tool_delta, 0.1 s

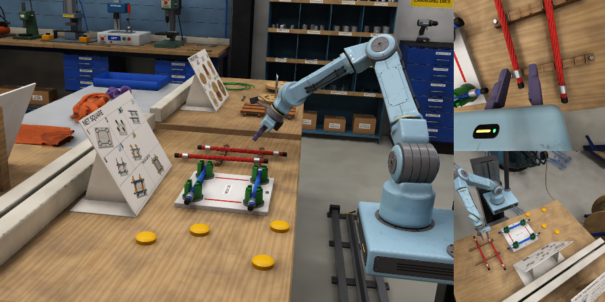R 129 509 1752, -57 81 12, 21 0 98, 32. Camera 616, 1 31 95, 100 -4 0

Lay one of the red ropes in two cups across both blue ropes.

R490522499503500495500
